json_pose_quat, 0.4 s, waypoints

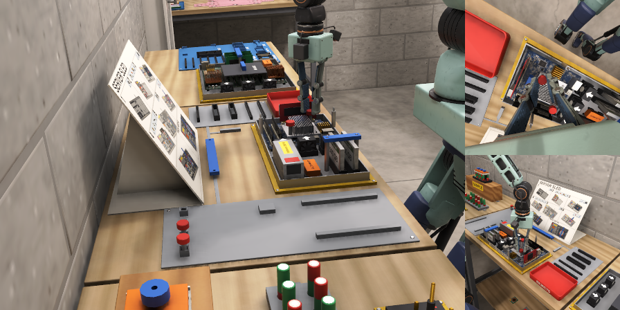R 331 -198 74, 0 1 -100, -68 74 0, 20. Base. Camera 632 1080 511, -7 -92 -40, -99 10 -6
{"arm": {"position": [0.331, -0.198, 0.074], "rotation": [0.002, -0.363, 0.932, 0.003], "gripper": 0.020}, "base": [0.000, 0.000, 0.000]}

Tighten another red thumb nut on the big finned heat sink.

{"arm": {"gripper": 0.034}}
